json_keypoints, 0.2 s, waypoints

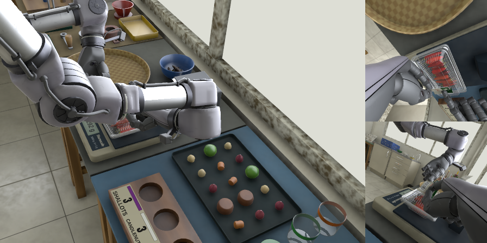R 354 -47 800, -34 37 -87, -17 88 44, 0, tips 33 78 94, 26 108 122, 5 40 64, -11 37 59, -27 36 54. L 312 54 853, 3 -96 -26, 42 -22 88, 0, tips 15 -44 124, 21 -56 125, 5 -43 68, -11 -41 60, -27 -39 54. Base. Camera 101 -697 1432, 39 65 -65, 88 -47 6
{"right": {"points": [394.1, -91.8, 904.0, 355.5, -56.0, 795.7, 352.0, -38.4, 804.6], "thumb": [32.6, 78.4, 94.4], "index": [26.2, 107.8, 122.4], "middle": [5.0, 40.4, 63.9], "ring": [-11.2, 37.1, 58.6], "little": [-26.8, 36.2, 54.5]}, "left": {"points": [308.0, 170.2, 884.8, 316.3, 52.3, 862.1, 307.8, 56.7, 844.5], "thumb": [15.0, -44.0, 123.8], "index": [21.2, -55.5, 124.8], "middle": [5.0, -43.5, 67.8], "ring": [-11.5, -40.8, 60.4], "little": [-27.4, -38.8, 54.5]}, "base": [0.0, 0.0, 0.000]}

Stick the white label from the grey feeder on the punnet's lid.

{"right": {"points": [394.0, -91.6, 914.2, 355.4, -56.1, 805.8, 352.1, -38.4, 814.6], "thumb": [33.4, 78.6, 94.3], "index": [25.9, 102.4, 124.0], "middle": [5.0, 40.2, 64.2], "ring": [-11.1, 37.0, 59.3], "little": [-26.6, 35.8, 54.9]}, "left": {"points": [307.2, 169.8, 885.8, 315.4, 51.8, 863.1, 306.9, 56.2, 845.6], "thumb": [15.9, -46.7, 122.9], "index": [21.2, -52.3, 123.8], "middle": [5.0, -43.5, 67.3], "ring": [-11.4, -40.9, 60.4], "little": [-27.2, -38.4, 54.8]}, "base": [0.0, -0.6, 0.000]}
